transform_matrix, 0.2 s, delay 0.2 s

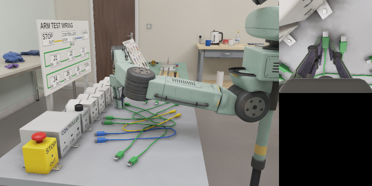R 723 -274 20, 0 0 -100, -59 -81 0, 15. Base. Camera 461 804 398, 15 -95 -28, -99 -15 0
matrix: 0.809 -0.588 -0.003 0.723 -0.588 -0.809 0.000 -0.274 -0.002 0.002 -1.000 0.020; gripper: 0.015
base: 0.000 0.000 0.000

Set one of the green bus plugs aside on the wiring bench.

matrix: 0.819 -0.574 -0.003 0.715 -0.574 -0.819 0.000 -0.261 -0.003 0.002 -1.000 0.044; gripper: 0.000
